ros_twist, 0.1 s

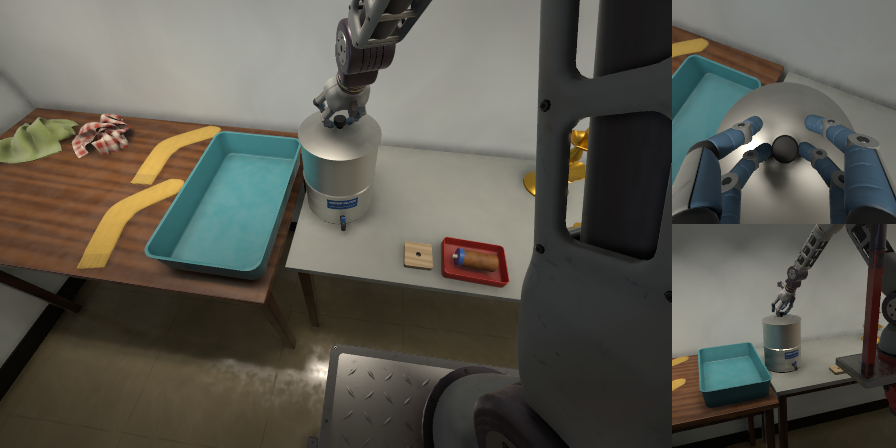R 837 276 322, 50 23 -84, 41 -91 0, 46, tips 18 -31 147, 18 31 146, -18 24 149, -18 -22 149. Base. Camera 228 200 729, 57 8 -82, 13 -99 0

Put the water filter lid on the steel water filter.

twist: {linear: {x: -0.041, y: -0.016, z: 0.095}, angular: {x: 0.00, y: 0.00, z: 0.00}}
gripper: {position: 0.052}
thumb: {thumb_x: 0.000, thumb_y: -0.027, thumb_z: 0.000}
index: {index_x: 0.000, index_y: 0.025, index_z: 0.000}
middle: {middle_x: 0.000, middle_y: 0.021, middle_z: 0.001}
ring: {ring_x: 0.000, ring_y: -0.022, ring_z: 0.000}
cmd_vel: {linear: {x: 0.000, y: 0.000}, angular: {z: 0.00}}
